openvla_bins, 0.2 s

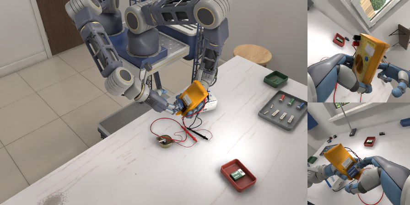R 60 -12 980, 55 -10 83, 57 77 -28, 62, tips 13 5 104, 20 77 105, 5 80 105, -9 34 55. L 114 8 1005, -86 30 -41, -48 -76 44, 66, tips 8 0 104, 18 -80 106, 3 -77 105, -11 -78 103. Camera 791, -1 -76 -66

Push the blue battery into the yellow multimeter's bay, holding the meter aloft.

132 127 133 128 128 128 146 128 128 128 128 126 128 128 126 128 128 128 128 128 128 128 128 128 128 162 129 128 128 127 134 128 128 128 128 129 127 128
